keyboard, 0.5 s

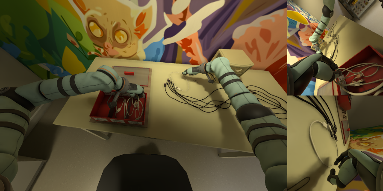R 309 503 507, 7 85 53, -99 0 14, 6, tips 15 26 90, 15 53 92, 5 37 63. L -34 417 265, 0 98 18, -98 4 -21, 0, tips 18 -36 104, 18 -47 105, 4 -43 102. Base. Head 2 44. Camera 533, -1 84 55, 100 1 0

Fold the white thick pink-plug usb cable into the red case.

L> a4 f70 w12 i6 j3
